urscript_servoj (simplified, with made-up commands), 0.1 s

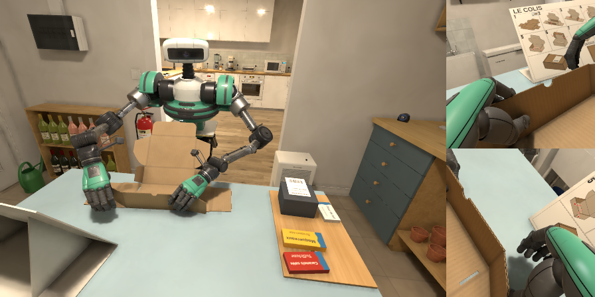R joints 65 27 -45 69 64 -69 -6, 645 -132 856, -13 9 -99, 83 55 -5, 57, tips 14 11 124, 21 83 126, 4 83 125, -13 84 122, -28 86 109. L joints 41 43 -48 96 49 -20 34, 606 80 835, 27 -59 -76, -89 15 -43, 0, tips 19 -46 122, 21 -61 124, 2 -50 125, -13 -52 122, -27 -54 108. Torso joints 220. Base. Camera 1177 303 1341, -90 -8 -43, -11 99 4
right: servoj([1.1308, 0.4789, -0.7783, 1.2034, 1.1142, -1.2080, -0.1129])
right: rq_move(103)
right: set_thumb([0.014, 0.011, 0.124])
right: set_index([0.021, 0.083, 0.126])
right: set_middle([0.004, 0.083, 0.125])
right: set_ring([-0.013, 0.084, 0.122])
right: set_little([-0.028, 0.086, 0.109])
left: servoj([0.7154, 0.7464, -0.8370, 1.6706, 0.8475, -0.3501, 0.5939])
left: rq_move(255)
left: set_thumb([0.019, -0.046, 0.122])
left: set_index([0.021, -0.061, 0.124])
left: set_middle([0.002, -0.050, 0.125])
left: set_ring([-0.013, -0.052, 0.122])
left: set_little([-0.027, -0.054, 0.108])
set_torso([0.220])
set_base([0.000, 0.000, 0.0000])

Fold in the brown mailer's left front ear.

right: servoj([1.0926, 0.5096, -0.7781, 1.3125, 1.0431, -1.2355, 0.1248])
right: rq_move(99)
right: set_thumb([0.015, 0.010, 0.125])
right: set_index([0.021, 0.083, 0.125])
left: servoj([0.7131, 0.7392, -0.8509, 1.6462, 0.8677, -0.3241, 0.5842])
left: set_thumb([0.015, -0.072, 0.107])
left: set_index([0.020, -0.043, 0.117])
left: set_middle([0.005, -0.039, 0.119])
left: set_ring([-0.012, -0.052, 0.122])
